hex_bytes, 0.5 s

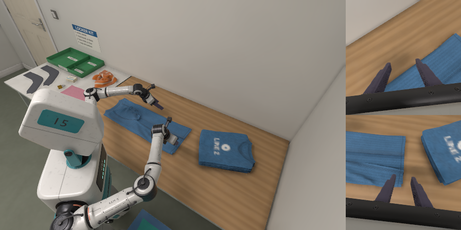R 18 987 765, 29 87 41, 81 0 -59, 44. L -87 1008 1127, 50 81 31, 49 4 -87, 71. Base. Camera 1129, 1 70 71, 100 -2 0

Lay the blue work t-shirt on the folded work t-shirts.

83C74A81E82A7FF7B1A8979E7457C58397FC7BD7138057FB7F6
